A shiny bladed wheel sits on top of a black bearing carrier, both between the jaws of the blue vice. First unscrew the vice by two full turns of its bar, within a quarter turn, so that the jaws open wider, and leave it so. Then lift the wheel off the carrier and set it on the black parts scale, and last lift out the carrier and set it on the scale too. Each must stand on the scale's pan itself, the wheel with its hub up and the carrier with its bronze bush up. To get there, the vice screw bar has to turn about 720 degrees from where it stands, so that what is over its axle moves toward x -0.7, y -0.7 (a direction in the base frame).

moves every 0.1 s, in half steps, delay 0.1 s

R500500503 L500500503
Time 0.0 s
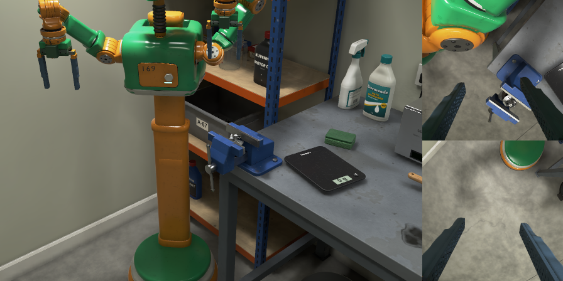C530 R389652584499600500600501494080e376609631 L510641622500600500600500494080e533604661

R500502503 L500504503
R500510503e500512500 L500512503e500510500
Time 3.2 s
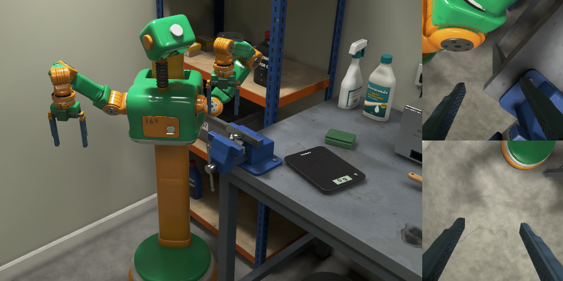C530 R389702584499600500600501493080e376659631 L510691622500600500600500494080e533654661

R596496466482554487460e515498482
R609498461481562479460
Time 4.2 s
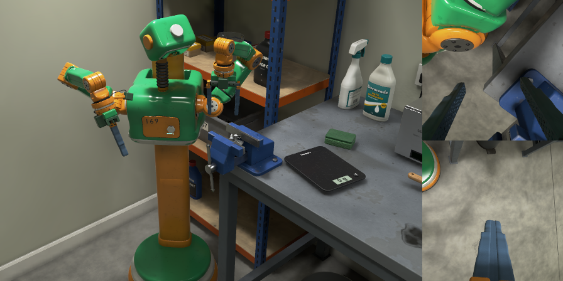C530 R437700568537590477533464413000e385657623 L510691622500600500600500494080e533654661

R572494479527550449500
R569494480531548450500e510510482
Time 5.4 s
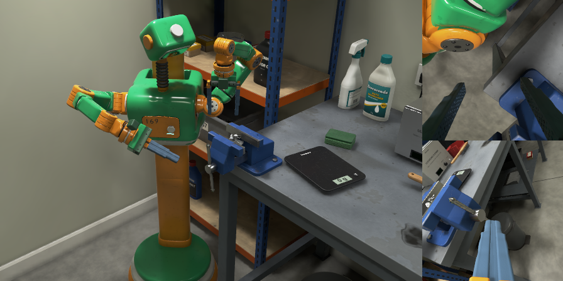C530 R478696556589544487459564435000e394670607 L510691622500600500600500494080e533654661

R551492486559518458500
R550490484560516459500
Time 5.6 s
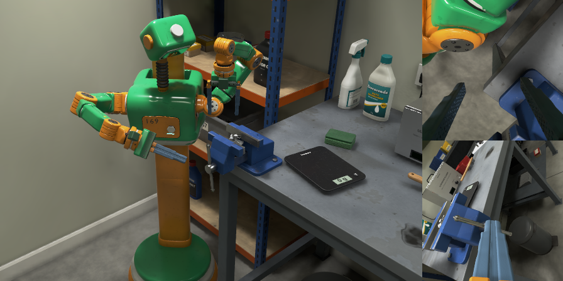C530 R484695555594533489466582454000e397674604 L510691622500600500600500494080e533654661

R548490486560514459500
R548490486562510458500
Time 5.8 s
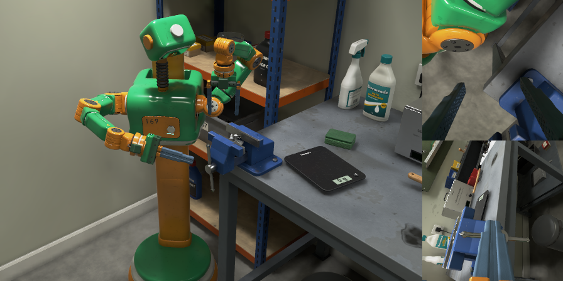C530 R489694553597522490477594475000e400679601 L510691622500600500600500494080e533654661

R537492487551508467500
R518496494528504482500
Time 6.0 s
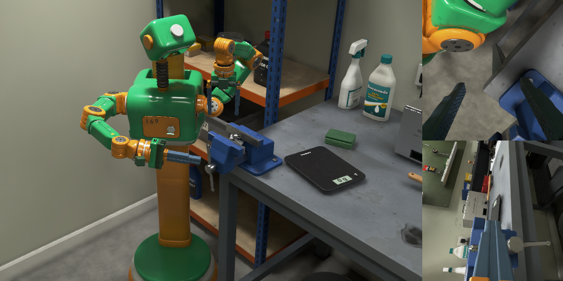C530 R495693551599510491490599496000e404684599 L510691622500600500600500494080e533654661

hold
hold
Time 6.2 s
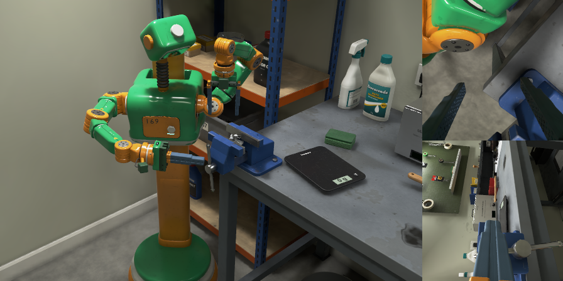C530 R496693551599506490495600504000e406687598 L510691622500600500600500494080e533654661

hold
hold
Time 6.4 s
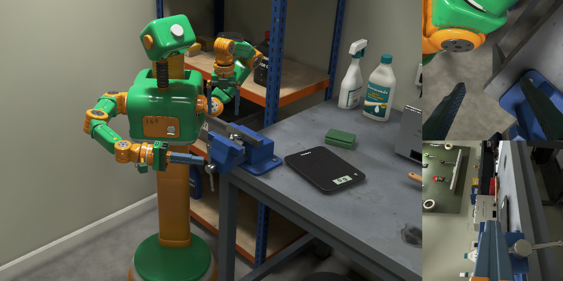C530 R496693551599506490495600504000e406687598 L510691622500600500600500494080e533654661

hold
R497500503
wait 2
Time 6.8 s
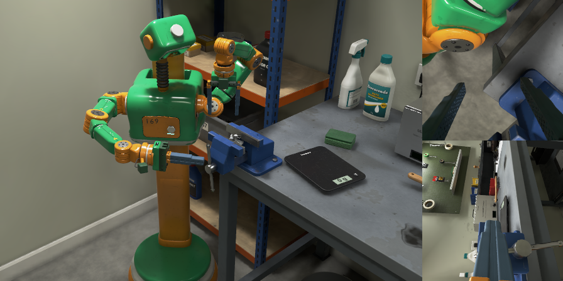C530 R496693551599506490495600504000e406687598 L510691622500600500600500494080e533654661

R497498503
hold
R502498504
R530498517
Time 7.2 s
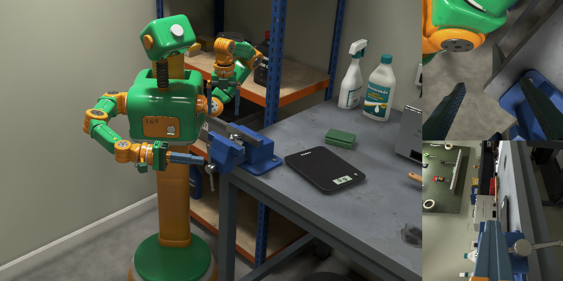C530 R496693551599506490495600504000e406687598 L510691622500600500600500494080e533654661

R561498533498498499500e529492503
R565498534
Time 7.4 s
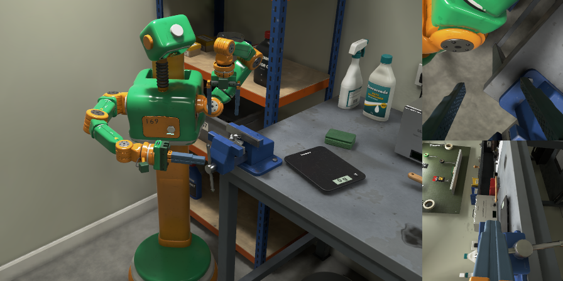C530 R498693552599506490495600504000e407687598 L510691622500600500600500494080e533654661

R550500524
R515490526500494500500
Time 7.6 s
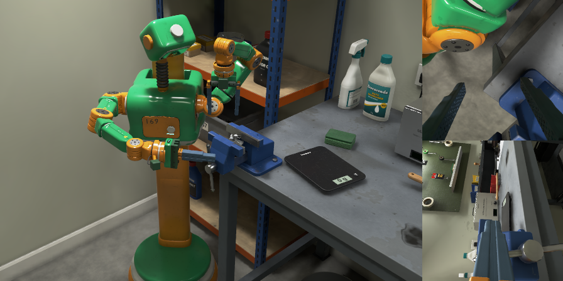C530 R506693555599505491495600504000e411686598 L510691622500600500600500494080e533654661

R480482536500484503500
R453482552499476504500
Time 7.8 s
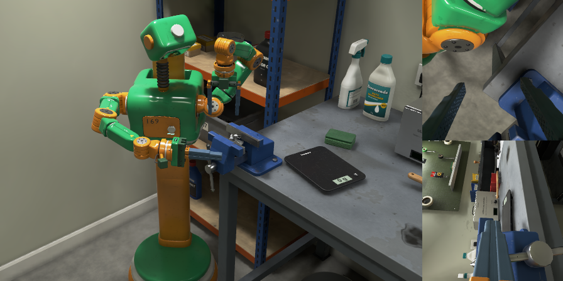C530 R509692558600506492495600504000e412686598 L511691622500600500600500494080e533654661

R442492566499470504500
R437520572502470501500
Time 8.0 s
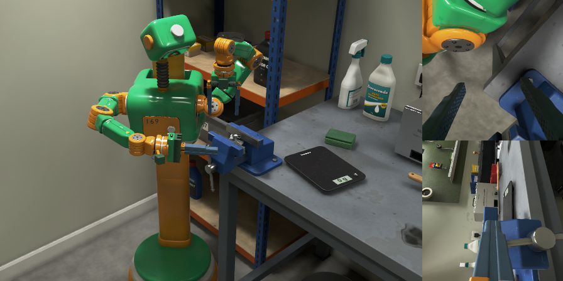C530 R505690562600507500493600503000e408683599 L510691622500600500600500494080e533654661

R439548569503476500500
R453576552501486498500
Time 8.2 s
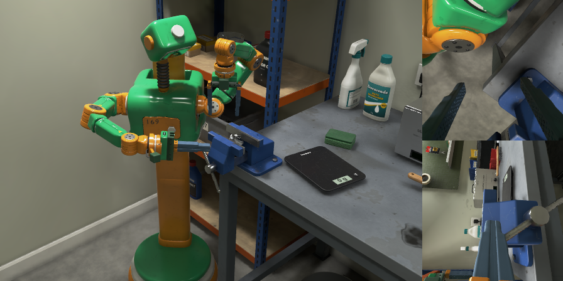C530 R499692568599508511492600503000e402683600 L511691621500600501600500494080e533654661

R470594532503496497500
R494604508504506495500
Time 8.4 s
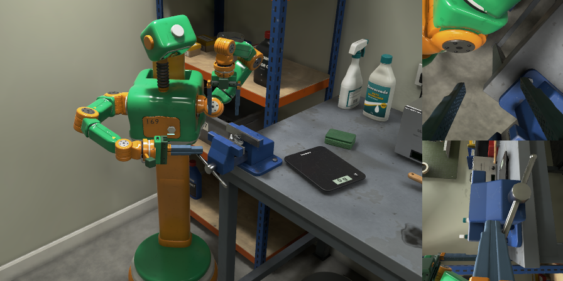C530 R493699574598507516493600503000e397688600 L510691622500600500600500494080e533654661

R512606489504514495500
R532590462503524497500
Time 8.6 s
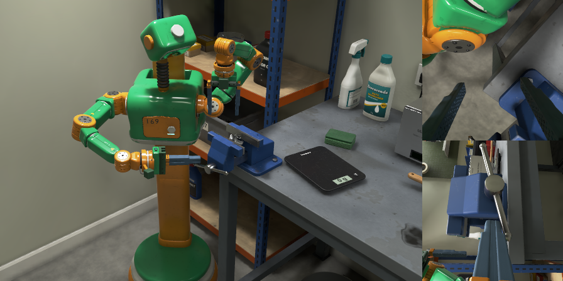C530 R493709575599504514495600504000e395695600 L510691622500600500600500494080e533654661

R549570439503532497500
R560538422503536497500
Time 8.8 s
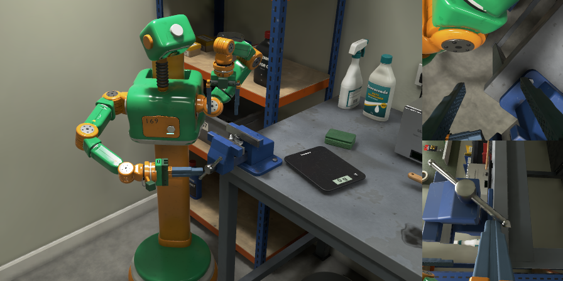C530 R496719572600502507498600505000e398703599 L510691622500600500600500494080e533654661

R561512415501536498500
R556478414499534502500
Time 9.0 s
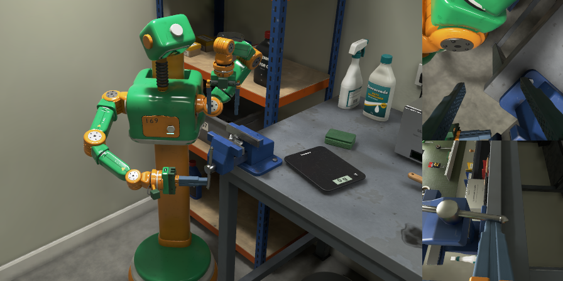C530 R502723565600499495501600506000e405709599 L510691622501600500600499494080e533654661

R547448419499528502500
R531424438499520502500
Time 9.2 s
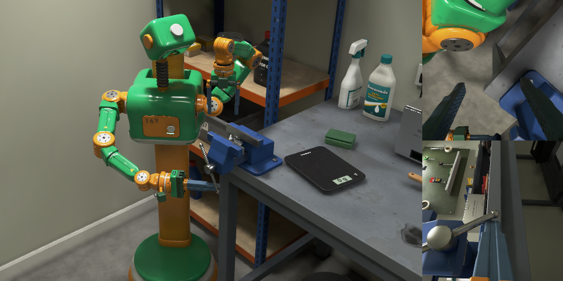C530 R509721557599499484502600505000e412709599 L510691623501600500600499494080e533654661

R518410457499510504500
R500402484499498504500
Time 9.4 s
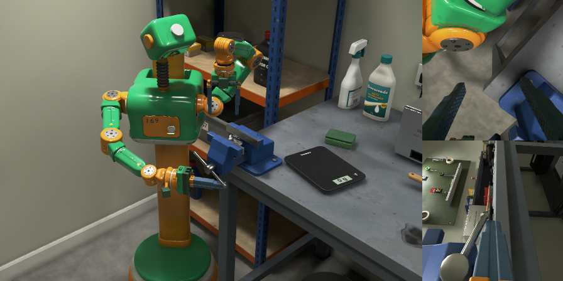C530 R513711551597500477501600505000e418701598 L510691622500600500600500494080e533654661

R489398509499488504500e494414500
R474410541498478506500
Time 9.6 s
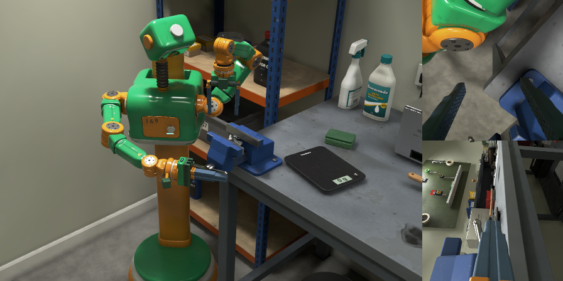C530 R513705549598502478499600505000e418697598 L510691621500600500600500494080e533654661

R460424563498472506500
R447446578499466504500 L498498509
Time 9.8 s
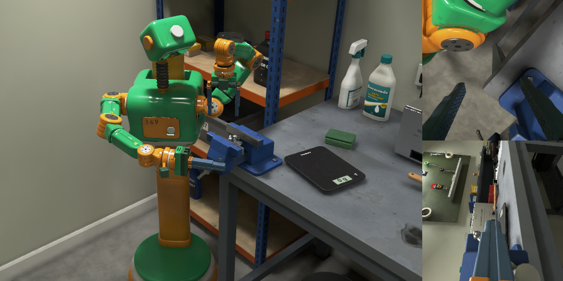C530 R510696551599505485496600504000e416688598 L510691621500600501600500494080e533654661

R441470583500464503500
R439500582502466501500
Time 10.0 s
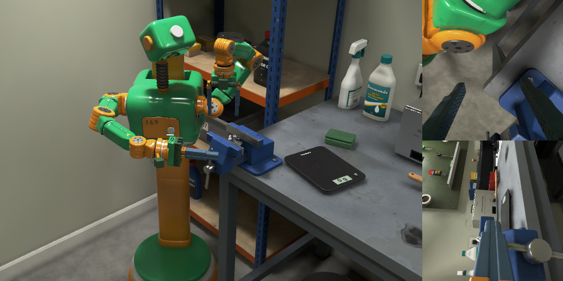C530 R505691558600507496493600503000e410683599 L510691621500600501600500494080e533654661

R439534576502472501500
R447564563501480498500
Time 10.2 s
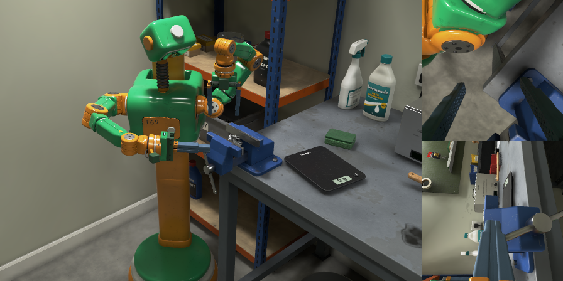C530 R499691565599508508492600503000e404682600 L511691621500600500600500494080e533654661

R460588545503490497500
R480602520504500495500 L496500502
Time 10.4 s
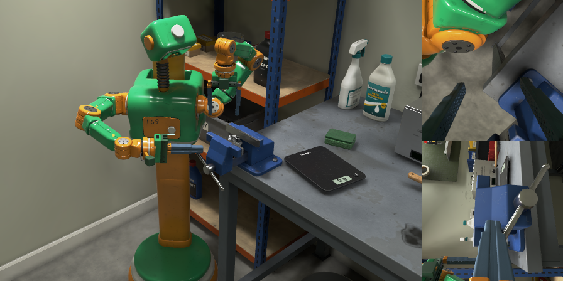C530 R494697572599507515492600502000e398685600 L511691622500600500600500494080e533654661

R500604500504510495500
R522598477503520497500e522568495
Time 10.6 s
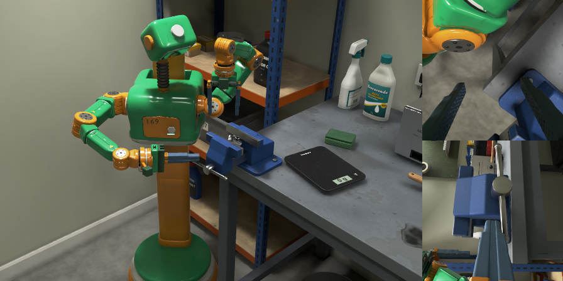C530 R492706574599505516495600504000e395693600 L510691622500600500600500494080e533654661

R540584452503528497500
R555558431503534497500
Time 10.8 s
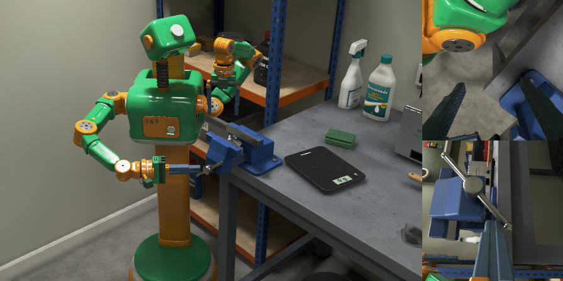C530 R494718571600501507498600505000e399704599 L510691622501600500600499494080e533654661

R562530416501538498500
R559496414500536500500
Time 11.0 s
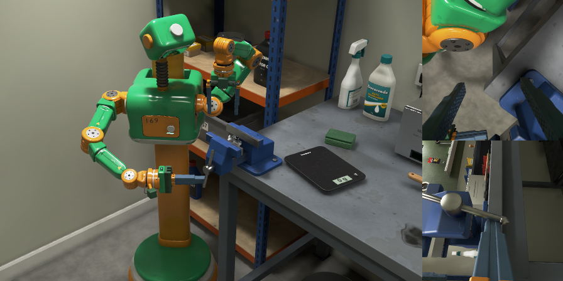C530 R499722566600499498501600506000e403707599 L510691622501600500600499494080e533654661

R552464416499532502500
R540436427500524503500
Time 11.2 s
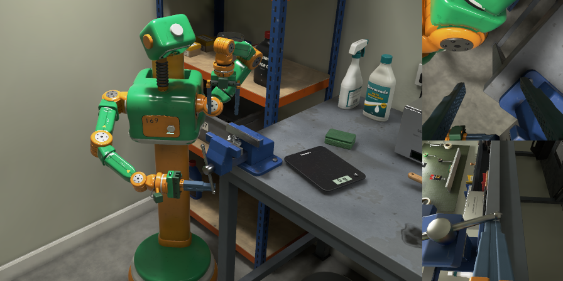C530 R506722558599499487502600506000e410709599 L510691622501600500600499494080e533654661

R526416444499514504500
R509404471499504504500
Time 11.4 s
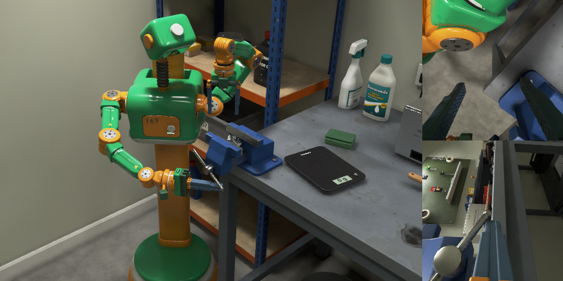C530 R511716552598500479501600505000e416705599 L510691622501600500600499494080e533654661

R495400493499496504500
R482402524499482504500
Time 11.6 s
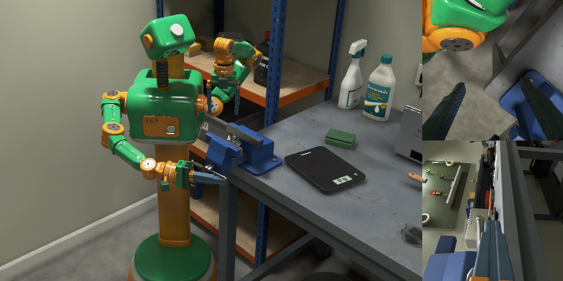C530 R512707549597502477499600505000e418698598 L510691622501600500600500494080e533654661

R468416551498474506500
R454442571498470506500
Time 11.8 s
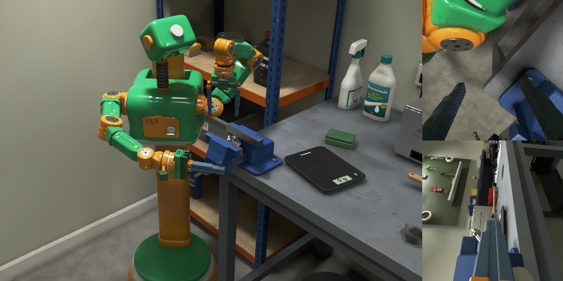C530 R510698549598504483497600505000e417690598 L510691621500600501600500494080e533654661

R444466576500468503500 L498498509
R443482549500478500500
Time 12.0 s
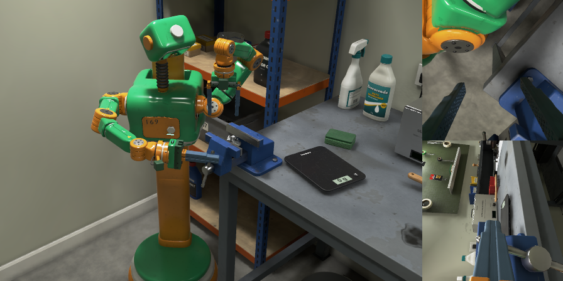C530 R505692555600507493493600503000e411685599 L510691621500600501600500494080e533654661

R444492513e473492504
R426498485
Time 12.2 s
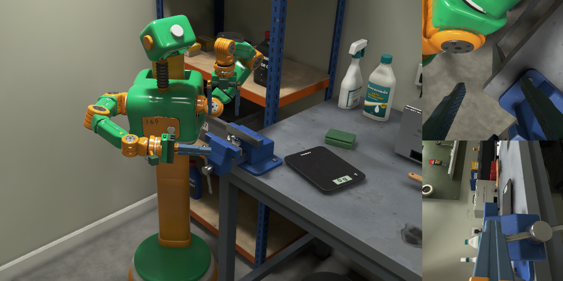C530 R500690561600507502493600503000e406683599 L511691622500600500600500494080e533654661

R407496471
R393496472
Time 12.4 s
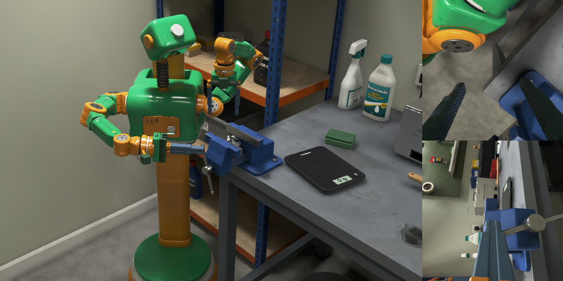C530 R493690560600507503493600502000e403682600 L510691622500600500600500494080e533654661

R390494478 L497500503
R402494486
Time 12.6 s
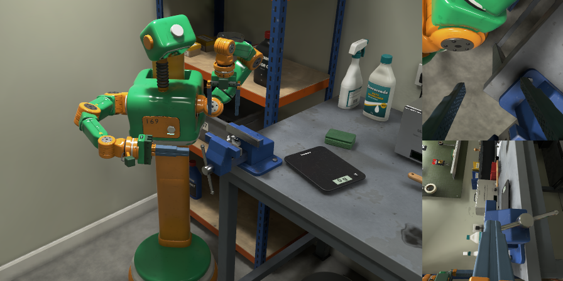C530 R482689556600507502493600503000e398683601 L510691621500600500600500494080e533654661

R421496491
R451498496
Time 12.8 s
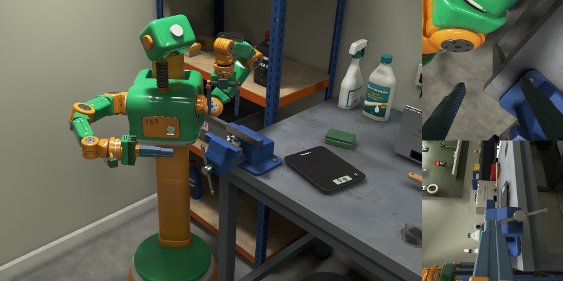C530 R471689554600507502493600503000e394683601 L510691622500600500600500494080e533654661

L500500500
hold
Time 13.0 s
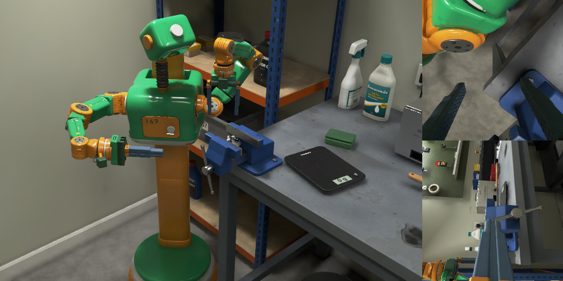C530 R465688554600507503493600503000e393684602 L510691622500600500600500494080e533654661

hold
L489484483493470502476e493490489
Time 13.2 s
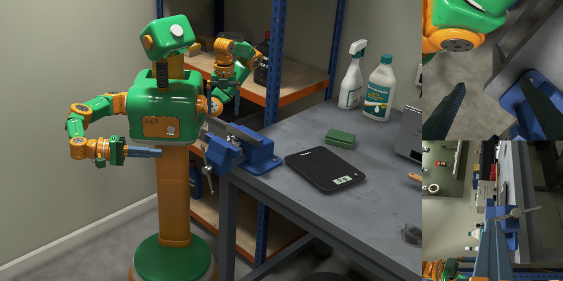C530 R465689553600507503493600503000e393684602 L510691622500600500600500494080e533654661

L478470464488440505500e487482478
L475466455486428507500e486484473
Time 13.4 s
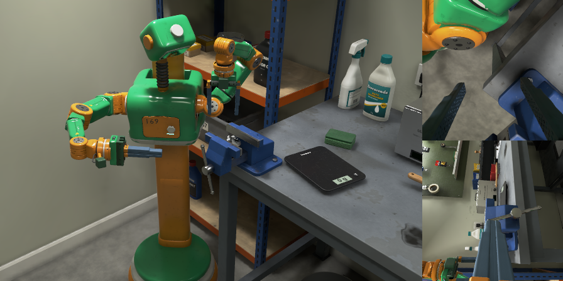C530 R466688553600507503493600503000e393684602 L510690620500600499600500502074e533653660

L480470455487428510500e492488472
L485472456487428513500e498492472
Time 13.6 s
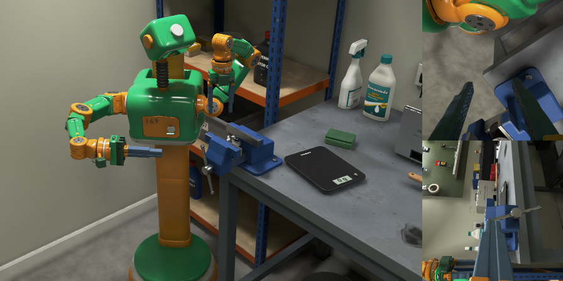C530 R465689553600507503493600503000e393684602 L507686615499600494596503527056e531651657

L490474455487428515500e503496471
L493478455489428519500e507502470
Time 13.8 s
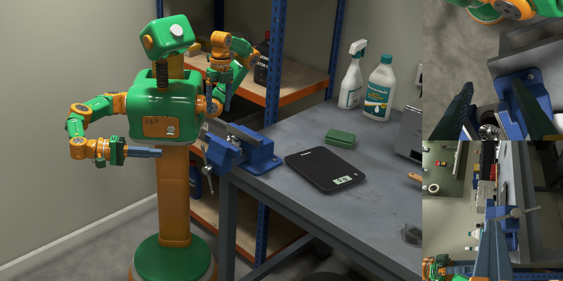C530 R465688553600507503493600503000e393684602 L506683610497599489585508551056e531650654

L499482455491430524500e512506471
L505484454494432526500e515508473
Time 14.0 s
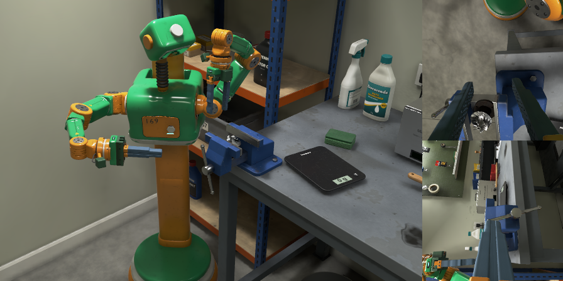C530 R465689553600507503493600503000e393684602 L505681605494598484568516571056e531650651

L507486454495432527500e510506482
L512490455497432529500
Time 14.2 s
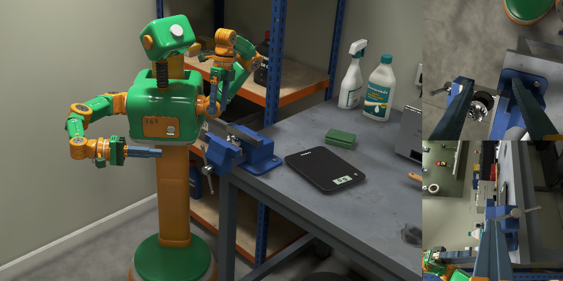C530 R465688553600507503493600503000e393684602 L505679600490597479547523585056e532651648

L516494456500432531500e507506488
L519496456503434534500e514512483
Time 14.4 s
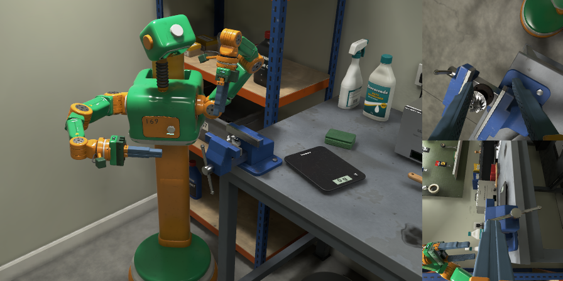C530 R465689553600507503493600503000e393684602 L507678595485596476521527594056e533651647

L523498457504436535500e514512483
L527500455509436536500
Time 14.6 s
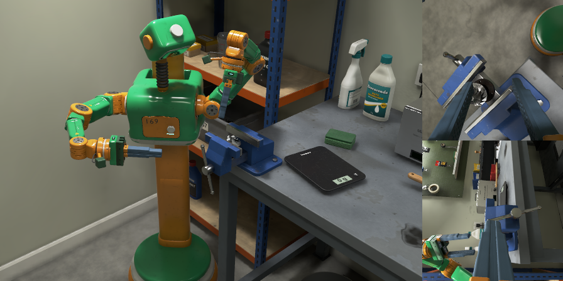C530 R465689553600507503493600503000e393684602 L509678590479594473495527596056e534652645

L532504456512438536500
L536508457515438538500
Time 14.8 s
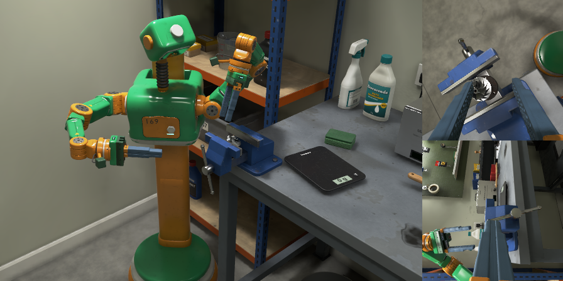C530 R465689553600507503493600503000e393684602 L512678586473592470469521593056e535653643

L536508460516444537500
L523504475510464522500
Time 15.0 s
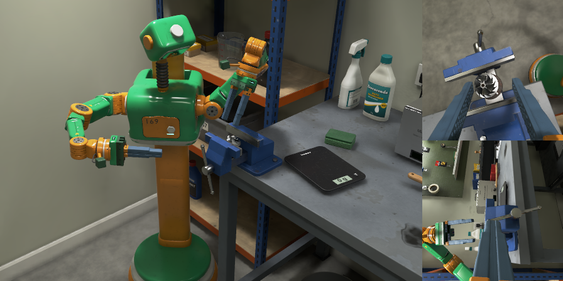C530 R465689553600507503493600503000e393684602 L515679581467589469447510584056e537655641

L509502492
hold
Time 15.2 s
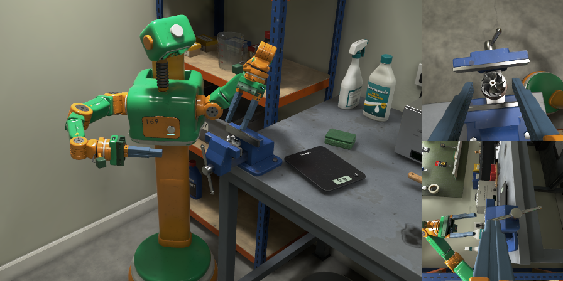C530 R466689553600507503493600503000e393684602 L519679577463587468434500576056e537655639

L496498505498500499500
hold
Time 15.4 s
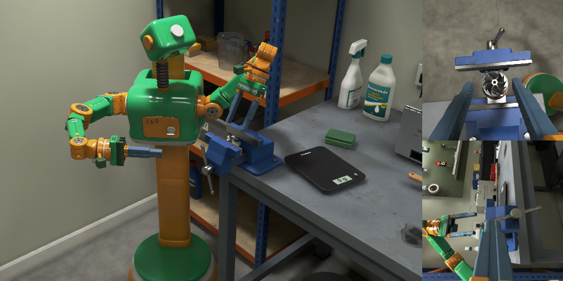C530 R465689553600507503493600503000e393684602 L519680577464587468434500575056e537655639

L499504502
L494520500
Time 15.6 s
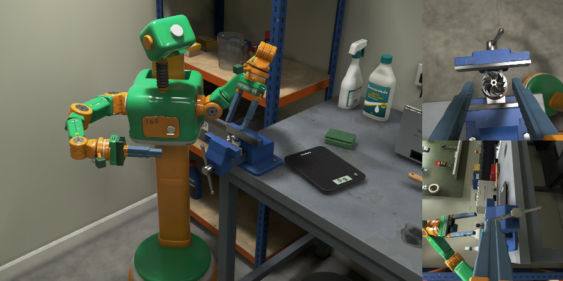C530 R465688553600507503493600503000e393684602 L519679577464587468434500575056e537655639

L490536499
L490540499
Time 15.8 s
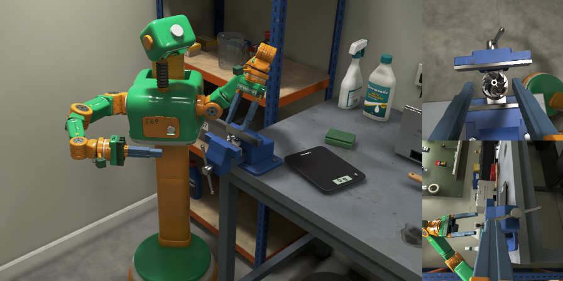C530 R465689553600507503493600503000e393684602 L519681577464588468434500575056e538656640

L491538498
L493530499
